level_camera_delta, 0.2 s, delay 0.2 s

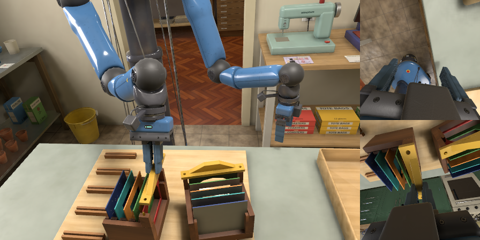R -114 460 477, -7 92 -37, 99 1 -17, 13. L 313 626 785, 0 100 0, -56 0 -83, 94. Base. Camera 675, -6 57 82, 99 11 0

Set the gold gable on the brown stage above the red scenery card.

R491509488500501500487 L500500500 B500500500
